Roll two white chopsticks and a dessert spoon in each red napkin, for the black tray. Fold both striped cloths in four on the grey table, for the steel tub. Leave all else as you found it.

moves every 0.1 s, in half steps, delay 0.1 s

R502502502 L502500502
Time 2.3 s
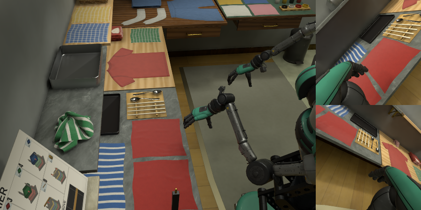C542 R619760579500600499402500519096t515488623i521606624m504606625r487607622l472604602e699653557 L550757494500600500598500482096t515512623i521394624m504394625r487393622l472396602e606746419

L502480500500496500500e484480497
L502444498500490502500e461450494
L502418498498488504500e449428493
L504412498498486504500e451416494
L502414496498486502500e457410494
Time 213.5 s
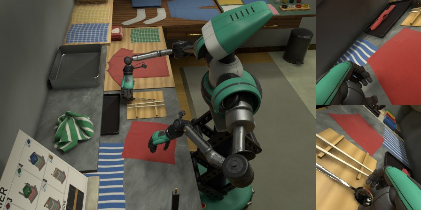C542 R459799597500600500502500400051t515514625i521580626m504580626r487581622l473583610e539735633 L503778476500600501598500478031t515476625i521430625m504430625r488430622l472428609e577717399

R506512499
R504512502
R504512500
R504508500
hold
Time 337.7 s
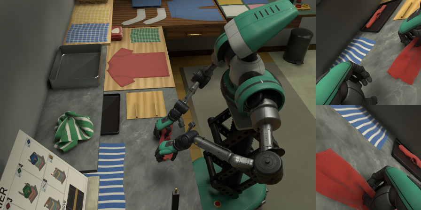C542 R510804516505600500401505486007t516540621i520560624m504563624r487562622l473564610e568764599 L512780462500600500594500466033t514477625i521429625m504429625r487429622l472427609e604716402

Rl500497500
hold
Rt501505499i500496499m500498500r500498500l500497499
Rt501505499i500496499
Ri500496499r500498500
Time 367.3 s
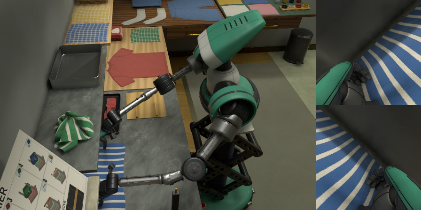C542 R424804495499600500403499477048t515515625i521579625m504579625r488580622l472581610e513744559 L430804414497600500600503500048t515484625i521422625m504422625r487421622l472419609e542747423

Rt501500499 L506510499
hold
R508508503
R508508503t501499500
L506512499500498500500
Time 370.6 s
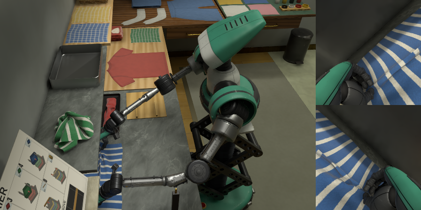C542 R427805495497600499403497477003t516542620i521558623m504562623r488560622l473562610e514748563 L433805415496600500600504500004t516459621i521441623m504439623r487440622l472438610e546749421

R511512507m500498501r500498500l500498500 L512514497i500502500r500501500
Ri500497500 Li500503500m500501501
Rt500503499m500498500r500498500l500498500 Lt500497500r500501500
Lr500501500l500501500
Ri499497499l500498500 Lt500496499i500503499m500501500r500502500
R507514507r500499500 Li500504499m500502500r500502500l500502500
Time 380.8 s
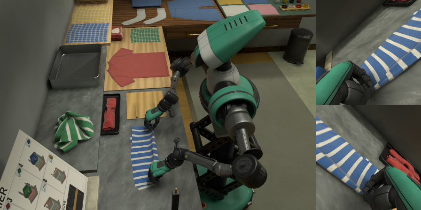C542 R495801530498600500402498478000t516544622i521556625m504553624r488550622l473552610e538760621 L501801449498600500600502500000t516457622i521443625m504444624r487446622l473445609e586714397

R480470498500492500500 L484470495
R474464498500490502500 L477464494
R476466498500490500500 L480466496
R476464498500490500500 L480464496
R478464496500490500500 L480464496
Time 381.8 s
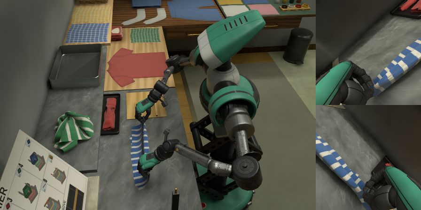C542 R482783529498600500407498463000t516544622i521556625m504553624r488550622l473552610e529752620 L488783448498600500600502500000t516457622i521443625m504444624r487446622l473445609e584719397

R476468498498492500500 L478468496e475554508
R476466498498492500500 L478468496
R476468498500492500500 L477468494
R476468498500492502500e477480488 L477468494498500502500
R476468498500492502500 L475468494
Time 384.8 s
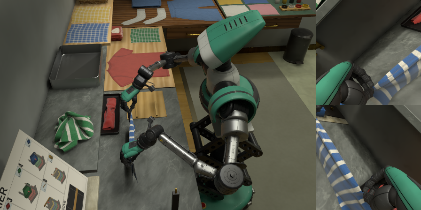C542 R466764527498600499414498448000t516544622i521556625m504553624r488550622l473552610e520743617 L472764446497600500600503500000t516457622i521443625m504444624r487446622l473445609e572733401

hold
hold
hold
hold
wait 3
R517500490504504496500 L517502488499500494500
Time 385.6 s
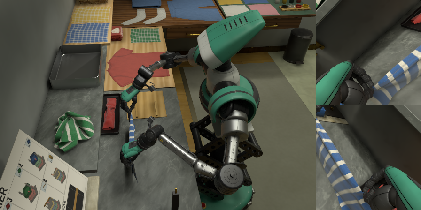C542 R466764527498600499414498448000t516544622i521556625m504553624r488550622l473552610e520743617 L472764446497600500600503500000t516457622i521443625m504444624r487446622l473445609e572733401

R530502481505506491500 L532502479499500488500
R536502477507506489500 L538502474501500486500
R538502476507508487500 L540502474501500488500
R536502477507508487500 L538502474499498488500
R536502477507508487500 L538502474499498486500
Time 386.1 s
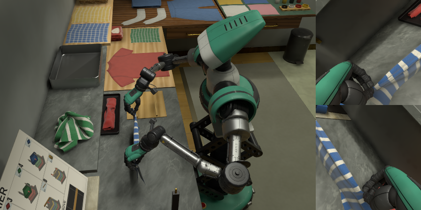C542 R474765523507600504412508454000t516544622i521556625m504553624r488550622l473552610e516744609 L480764441507600500600493500000t516457622i521443625m504444624r487446622l473445609e577725399

R534502479507508487500 L538502476501500486500
R536502479505506488500 L538504474501500486500
R536504477505506488500 L540504474501500486500
R534504479507508489500 L538504474499500488500
R523514486505508493500 L526512482499500494500
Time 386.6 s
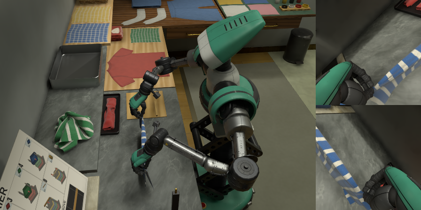C542 R482765517517598508411519460000t516544622i521556625m504553624r488550622l473552610e514744602 L488765436519598500598481501000t516457622i521443625m504444624r487446622l473445609e582718397

R512524495502508498500 L515524491
R506530499500510498500 L510528495
R502528500498510500500 L508528497
R492528499498506502500 L498528496500500502500
R482526500499504506500 L486526495501500506500
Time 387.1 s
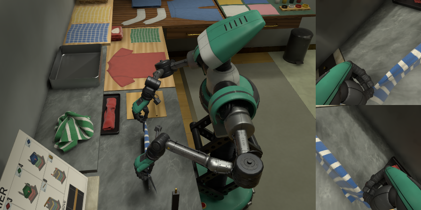C542 R485770515521597508408523468000t516544622i521556625m504553624r488550622l473552610e514747599 L491770434522597500597478500000t516457622i521443625m504444624r487446622l473445609e584714397

R478526500499504506500e500500502 L480526496501500508500
R476526498499504506500e500498500 L478526496
R476526498499504506500 L478526496499500506500
R478526498499504506500 L478526496499500508500
R478526500499502506500 L480526496501500508500
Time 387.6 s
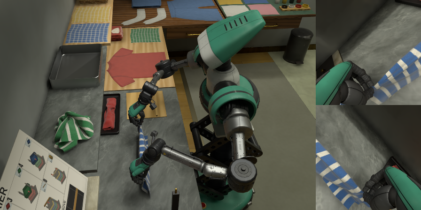C542 R478778515517598506406518471000t516544622i521556625m504553624r488550622l473552610e515748600 L483778433517598499598483500000t516457622i521443625m504444624r487446622l473445609e580725398

R476526498497502506500 L478524496501498508500
R474528500499504506500 L478526496499498508500
R476528500499504506500 L476528496499500506500
R476528498499504506500 L476528496501500506500
R476528498499504506500 L476526496501500508500
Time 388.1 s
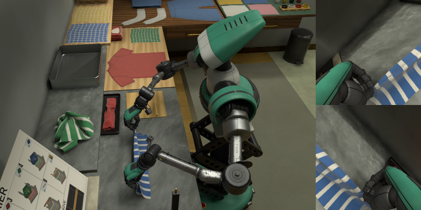C542 R471784514512599504404513473000t516544622i521556625m504553624r488550622l473552610e516750600 L477784433512599499599488501000t516457622i521443625m504444624r487446622l473445609e577731400

R474528498499504508500 L478526496499500508500
R474528498499504508500 L478528496499500508500
R476528498499504506500 L476528496501500508500
R476528500499504506500 L476528496501500506500
R476526500499502506500 L476526496501500506500
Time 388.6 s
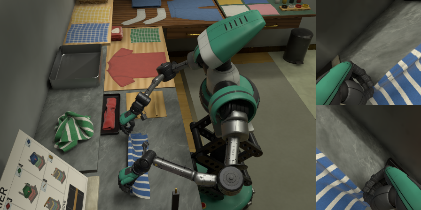C542 R463791513507600503403507477000t516544622i521556625m504553624r488550622l473552610e517752599 L469791432506600500600494500000t516457622i521443625m504444624r487446622l473445609e574738403

R476524498499502506500 L476524496499498506500
R478524498498504504500 L478522496499498506500
R476524500498504504500 L478522498501500506500
R476524500499504506500 L478524498501500506500
R478522498499502506500 L480522496501500506500
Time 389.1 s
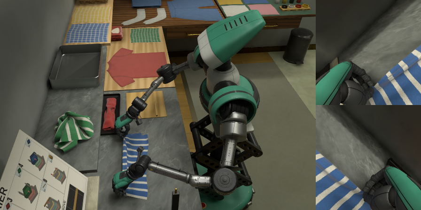C542 R455799513502600501402502480000t516544622i521556625m504553624r488550622l473552610e517754596 L461799431502600500600498500000t516457622i521443625m504444624r487446622l473445609e569746407

R488514499 L488514497
hold
L504500500
hold
hold
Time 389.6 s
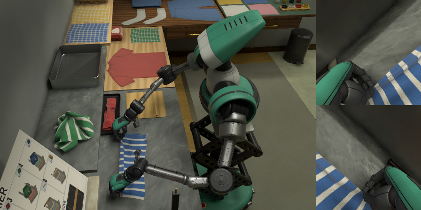C542 R452801512500600501402500480000t516544622i521556625m504553624r488550622l473552610e517754595 L458801431500600500600500500000t516457622i521443625m504444624r487446622l473445609e568747408

hold
hold
L504498500
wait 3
R500506500 L500506500
R496510500 L496510498
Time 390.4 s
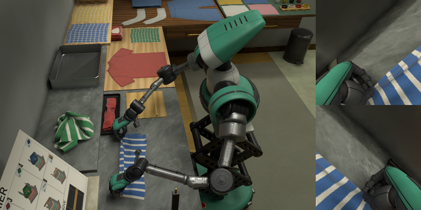C542 R452801512500600501402500480000t516544622i521556625m504553624r488550622l473552610e518754595 L458801431500600500600500500000t516457622i521443625m504444624r487446622l473445609e568747408

R494512501 L494512499
R494510501 L494510499
hold
R500502500 L502502500
hold
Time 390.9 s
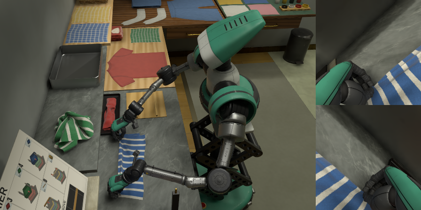C542 R450803512500600501402500480000t516544622i521556625m504553624r488550622l473552610e517754594 L456803431500600500600500500000t516457622i521443625m504444624r487446622l473445609e566748410

L504502500
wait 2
Rt501506498i499493498r500501500l500501500 L502500500t500497499i500505499m500501500
R500500500t500501500i499497499m500502501r500504500l499504500 L498500500t500498499i500504499
R498498500t499491502i500504500m500507502r500508500l498510500 L498498498t500501500i500502499m500499500r500498500l500498500
R498498500i500503500m500505502l499507500 L498498498t500506501i500499500m500497501r500495500l500495500
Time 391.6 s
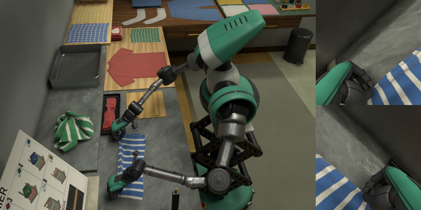C542 R450803512500600501402500480000t515543623i521556626m504554624r488552622l472554610e517754594 L456803431500600500600500500000t516458622i521443625m504444624r487446622l473445609e566749410

R498498500t500486502i500509500m500509501r500508500l501508500 L496498498t499513502i500492500m500491501r500489500l500492500
R498498500t500490501i500508500m500507500r500509500l500507500 L496500500t499513502i500491501r500491500
Rt500493500i500506500l501507500e491492489 Lr500493500l500493500
Ll500494500
Lr500498500
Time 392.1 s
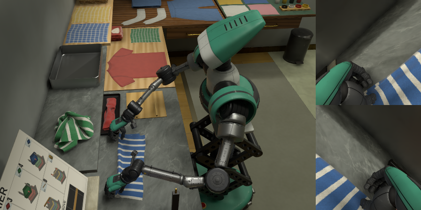C542 R449803512500600501402500480021t515529625i521565625m504565625r488565622l472567610e517753593 L454803431500600500600500500021t515471624i521435625m504435625r487435622l473435609e565749411

hold
L504500500
hold
R504496502t500499500i500501500m500502500r500501500l500502500 L504494500t500501500i500499500m500499500r500499500l500499500
R506486499 L506484499
R506476499500498500500t500498500i500503500m500503500r500503500l500503500 L506476499t500502500i500498500m500497500r500498500l500498500
R506474499500496500500t500498500i500502500r500502500 L506474499t500502500i500498500r500498500
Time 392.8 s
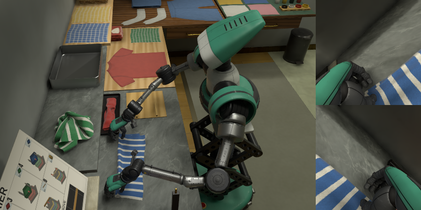C542 R449801512500600501402500480023t515528624i521566625m504566625r488566622l473569610e516753594 L454801431500600500600500500023t515472624i521434625m504434625r487433622l473431609e565749410

R506474501t500497500i500503500m500502500r500503500l500502500 L504474500t500503500i500497500m500497500r500497500l500497500
R506474499500498500500 L504474500
R510472503500490500500t500496500i500503500m500503500r500503500l500503500 L514474503500502500500t500503500i500497500m500498500r500498500l500497500
R521472508500478500500 L529472507500504500500
R530474515500472500500t500496500i500503500m500504500r500504500l499504500 L541472510500506500500t501503500i500498500m500498500r500498500l500498500e509482487
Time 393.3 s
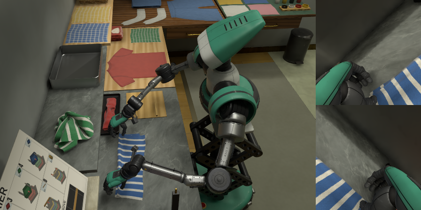C542 R450794512500600501403500476030t515524624i521570625m504569625r488570622l473572610e515751595 L455794431500600500600500500030t514476624i521431625m504431625r487430622l473428609e566746408

R532474517500468500500 L545472512500508500500r500498500
R532474515500468500500t500496500i500504500m500504500r500504500l500504500 L545472512500508500500t500503500i500498500m500497500r500497500l500498500
R529474513500468500500r500502500e501480530 L543472510500508500500l500498500
R529476513498468500500t500496500i500504500m500503500r500503500l500503500 L543472510500508500500t500502500i500497500m500497500r500497500l500497500
R530474515500468500500m500502500 L545472510500508498500
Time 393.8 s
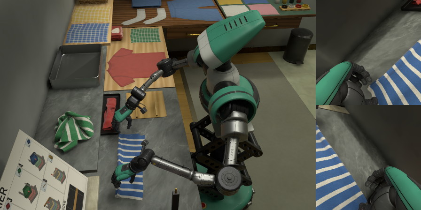C542 R458786516500600501415500447041t515519624i521575626m504575626r488575622l473577610e517746608 L467785434499600499600501492037t515479624i521427625m504427625r487426622l472425610e575735401

R531480511500468500500i500502500m500502500r500502500l500502500 L547478506500508498500t500502500l500498500
R528486499500470500500 L546488502500508496500
R527494491500470498500t501499500i500501500m500502500r500502500l500502500 L546496498502506496500i500499500m500499500r500499500l500499500
R525496490500468498500i500501500m500501500 L544498494502506496500t500501500
R525496492500468500500t500498500i500502500m500501500 L546500494499506494500t500501500i500498500m500498500r500499500l500499500
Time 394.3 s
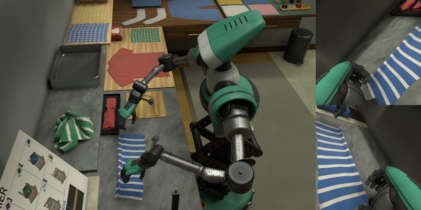C542 R465782517500600500432500427046t515517624i521577626m504577626r488578622l473580610e518744613 L477781436501600499599499485041t515481624i521425625m504425625r487425622l472423610e581725398

R527494491500468500500i500501500 L548498496499506494500i500499500m500499500r500499500
R527494491500468500500i500501500m500501500r500501500l500501500 L548498496500506496500t500502500i500499500m500499500r500499500l500498500
R527494491500468500500t500499500i500501500 L548498496500508496500r500499500
R521496492500476500500 L538498497500506496500t500501500
hold
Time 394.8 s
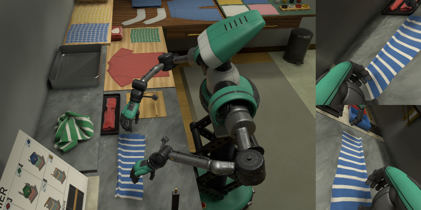C542 R471781514499600500457500410049t515515624i521579625m504579626r488579622l473581610e518743613 L488781435505600498598494479044t515483624i521424625m504424625r487423622l472421610e586707397

L508500497
hold
hold
R502510476500490500500 L506500499
R501518450498480500500
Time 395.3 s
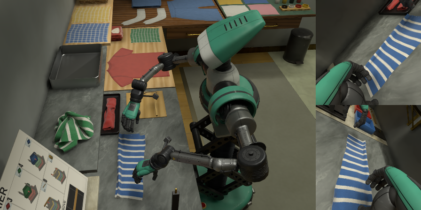C542 R472780514500600500461500408050t515514624i521579625m504579626r488579622l473582610e518743613 L489780435507600498597493478045t515483624i521424625m504424625r487423622l472420610e587704397

R500520438498474500500
R496520438498476500500
R498520438498476500500e477500428
R501520440500476500500
R499516440498476502500
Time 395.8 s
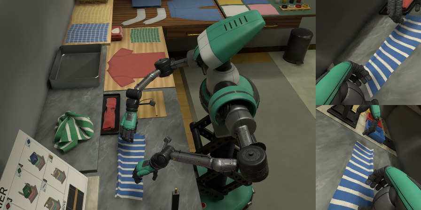C542 R471785499500600499481499402050t515514624i521579625m504579626r488580622l473582610e513745599 L489780435507600498597493478045t515483624i521424625m504424625r487423622l472420610e587704397

R499520440498476502500
R499520440498476502500
R499520444498478500500
R502520458498486500500
R504520476500494502500
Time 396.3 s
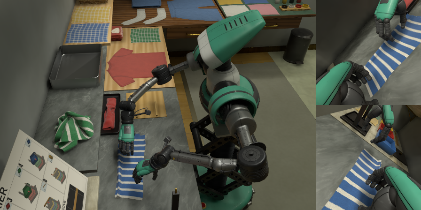C542 R470790482500600499503499400050t515514624i521579625m504579626r488580622l473582610e510745581 L489780435507600498597493478045t515483624i521424625m504424625r487423622l472420610e587704397

R505522486500498502500
R503522486500498500500
R503522486500498500500
R505522486500498500500
R505522486
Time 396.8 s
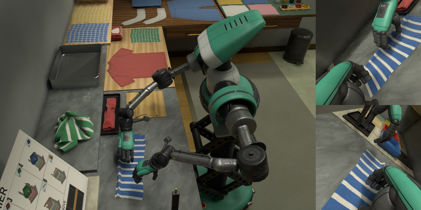C542 R469796477500600499507499400050t515514624i521579625m504579626r488580622l473582610e511746573 L489780435507600498597493478045t515483624i521424625m504424625r487423622l472420610e587704397

R505522486500498502500
hold
R504504500
R504500502498500500500
hold
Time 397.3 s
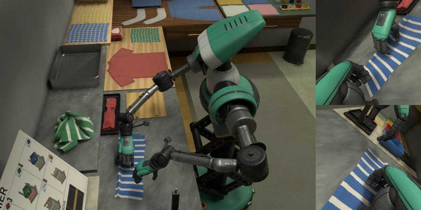C542 R470800474500600499509499400050t515514624i521579625m504579626r488580622l473582610e512746569 L489780435507600498597493478045t515483624i521424625m504424625r487423622l472420610e587704397

R504500504500500500500
hold
R504506502
R504512500
R504516500
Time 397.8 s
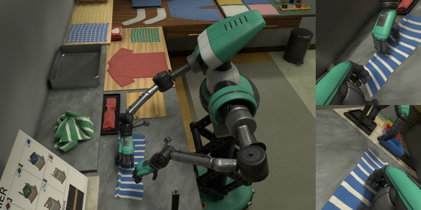C542 R470801474500600498509498400050t515514624i521579625m504579626r488580622l473582610e512747569 L489780435507600498597493478045t515483624i521424625m504424625r487423622l472420610e587704397

R504516502
hold
R504504502
hold
hold
